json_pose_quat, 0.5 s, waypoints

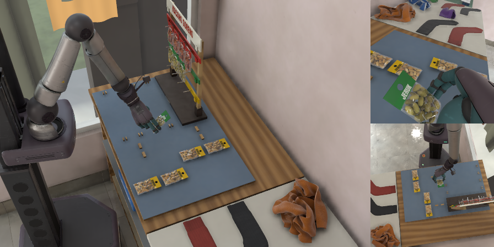R 488 61 129, 42 10 -90, 23 -97 0, 47, tips 15 15 124, 24 77 125, 6 77 125, -10 42 58, -22 41 52. Base. Camera 360 -1272 1501, 14 69 -72, 98 -18 1
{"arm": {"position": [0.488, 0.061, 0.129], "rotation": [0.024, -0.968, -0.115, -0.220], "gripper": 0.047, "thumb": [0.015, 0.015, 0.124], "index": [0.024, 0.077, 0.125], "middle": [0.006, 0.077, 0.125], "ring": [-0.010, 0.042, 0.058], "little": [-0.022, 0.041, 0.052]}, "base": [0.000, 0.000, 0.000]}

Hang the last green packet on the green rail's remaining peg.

{"arm": {"position": [0.584, 0.200, 0.190], "rotation": [0.055, -0.855, -0.092, -0.507], "gripper": 0.034, "thumb": [0.016, 0.020, 0.124], "index": [0.023, 0.075, 0.124], "middle": [0.006, 0.074, 0.124], "little": [-0.021, 0.041, 0.053]}}
